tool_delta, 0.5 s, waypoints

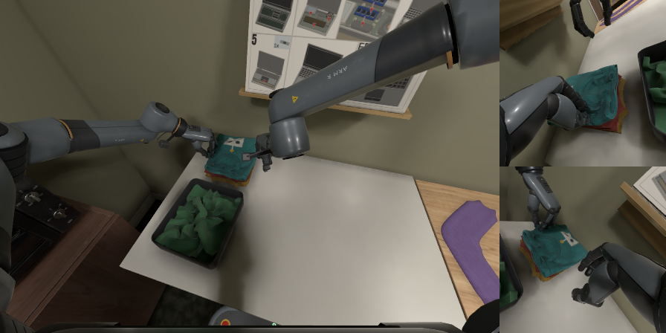R 44 431 402, -1 100 8, -16 -8 98, 37, tips 17 20 123, 26 73 125, 6 74 124, -15 73 121. L -154 504 507, 13 99 3, -95 13 -27, 0, tips 17 -36 124, 24 -52 125, 6 -50 126, -13 -47 121. Base. Head 0 49. Camera 588, 0 75 66, 100 0 0

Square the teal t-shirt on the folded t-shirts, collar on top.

R500500500500500500501t500500500i500501500m500500500r500500500 L505502488t505462480i498523489m500514493r500500500 B500500500
